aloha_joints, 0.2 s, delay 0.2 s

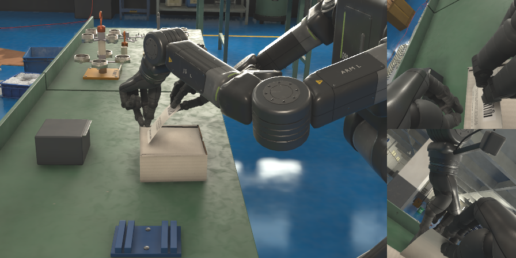R joints 46 27 -78 126 -39 -88 74, 472 -39 155, 79 0 -61, 61 5 79, 0, tips 15 39 125, 24 50 125, 7 50 126, -10 42 56, -22 42 51. L joints 74 20 -68 82 72 -65 -3, 545 -17 123, 0 0 -100, -51 86 0, 0, tips 15 -41 124, 23 -50 125, 6 -50 125, -9 -41 61, -21 -40 55. Torso joints 292. Base. Camera 552 1104 548, -10 -92 -37, -100 9 3
[1.298, 0.352, -1.190, 1.432, 1.265, -1.135, -0.050, 0.00, 0.015, -0.041, 0.124, 0.023, -0.050, 0.125, 0.006, -0.050, 0.125, -0.009, -0.041, 0.061, -0.021, -0.040, 0.055, 0.807, 0.472, -1.360, 2.191, -0.673, -1.535, 1.299, 0.00, 0.015, 0.039, 0.125, 0.024, 0.050, 0.125, 0.007, 0.050, 0.126, -0.010, 0.042, 0.056, -0.022, 0.042, 0.051, 0.292, 0.000, 0.000, 0.000]

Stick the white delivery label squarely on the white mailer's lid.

[1.266, 0.340, -1.241, 1.477, 1.215, -1.090, 0.012, 0.00, 0.015, -0.045, 0.123, 0.023, -0.048, 0.124, 0.006, -0.048, 0.124, -0.010, -0.041, 0.061, -0.021, -0.039, 0.055, 0.757, 0.487, -1.426, 2.166, -0.763, -1.525, 1.355, 0.00, 0.016, 0.052, 0.120, 0.022, 0.045, 0.123, 0.006, 0.044, 0.123, -0.011, 0.042, 0.056, -0.022, 0.042, 0.051, 0.290, 0.000, 0.000, 0.000]
